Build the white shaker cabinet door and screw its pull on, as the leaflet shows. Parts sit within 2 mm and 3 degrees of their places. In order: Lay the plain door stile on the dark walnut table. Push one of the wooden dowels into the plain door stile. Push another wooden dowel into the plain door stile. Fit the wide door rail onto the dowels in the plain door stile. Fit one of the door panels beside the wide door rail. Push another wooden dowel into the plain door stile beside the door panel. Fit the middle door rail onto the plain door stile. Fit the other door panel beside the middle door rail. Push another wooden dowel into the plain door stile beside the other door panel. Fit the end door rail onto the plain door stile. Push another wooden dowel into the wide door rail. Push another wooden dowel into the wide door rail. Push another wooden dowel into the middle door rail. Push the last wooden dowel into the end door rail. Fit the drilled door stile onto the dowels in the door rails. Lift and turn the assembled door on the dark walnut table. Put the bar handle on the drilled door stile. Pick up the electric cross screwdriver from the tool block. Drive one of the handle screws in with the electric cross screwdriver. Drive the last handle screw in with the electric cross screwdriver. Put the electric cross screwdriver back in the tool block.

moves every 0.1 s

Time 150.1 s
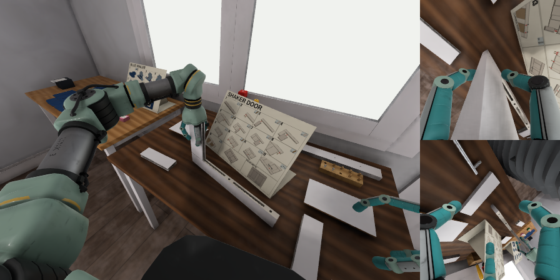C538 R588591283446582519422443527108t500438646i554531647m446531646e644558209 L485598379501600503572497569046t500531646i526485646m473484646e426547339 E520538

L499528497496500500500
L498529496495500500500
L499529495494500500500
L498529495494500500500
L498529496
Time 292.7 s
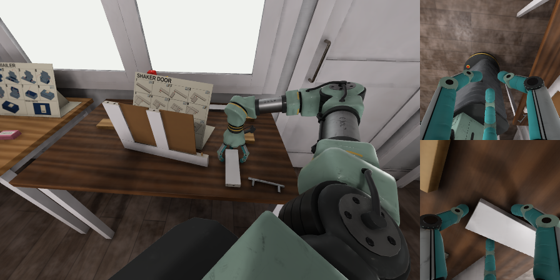C542 R524632370500600500494500400082t500451647i543525647m458525647e587552344 L393551254500600499449500586031t500524646i521488646m480489646e374516191 E460542

hold
Rt500504500i496498500m503498500
Rt500505500m504497500
Rt500505500i496497500m504497500
Rt500505500i496497500m504497500
Rt500505500i496497500m504497500
Rt500505500i495498500m505498500
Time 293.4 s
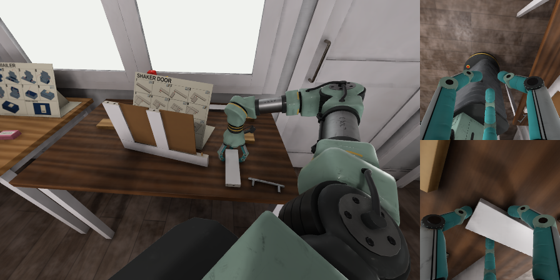C542 R524632370500600500494500400069t500458647i537521647m463521647e587552344 L393551254500600499449500586031t500524646i521488646m480489646e374516191 E460542

Rt500505500i495498500m505498500
Rt500500499i499500500m505498500
Rt500504499i494496499m506497499
Rt500513497i483490495m516491495
Rt500521494i473484490m525486490
Rt500522493i471484488m528485488
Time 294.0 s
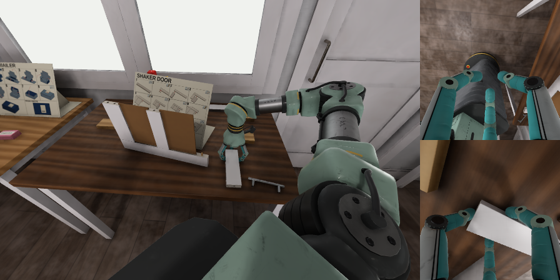C542 R524632370500600500494500400059t500464646i534519647m467517646e587552344 L393551254500600499449500586031t500524646i521488646m480489646e374516191 E460542

Ri471484488
Rt500516495i471487489m528488489
Ri471488488m528489489
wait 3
Ri470489488m528490489
hold
hold
R500491499 L502500503502505498500t500507500i506496500m493496500
R500482499i470490488m529491489 L505502509504511495500
R498467496499502502500 L509504518508520492500i505497500
